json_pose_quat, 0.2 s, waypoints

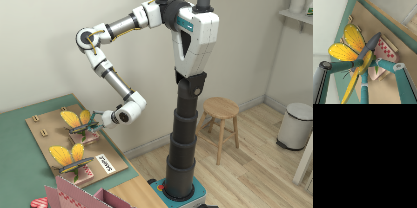R 445 -166 108, 39 -70 -59, -6 62 -78, 0, tips 0 -9 199, 4 2 198, -5 2 198. Base. Camera 762 997 1027, -42 -72 -55, -87 49 4
{"arm": {"position": [0.445, -0.166, 0.108], "rotation": [0.169, -0.112, 0.885, -0.418], "gripper": 0.000, "thumb": [0.000, -0.009, 0.199], "index": [0.004, 0.002, 0.198], "middle": [-0.005, 0.002, 0.198]}, "base": [0.000, 0.000, 0.000]}

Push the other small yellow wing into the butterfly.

{"arm": {"position": [0.446, -0.169, 0.102], "rotation": [0.169, -0.115, 0.874, -0.441], "gripper": 0.019, "thumb": [0.000, 0.012, 0.191], "index": [-0.008, -0.017, 0.189], "middle": [0.009, -0.014, 0.189]}}
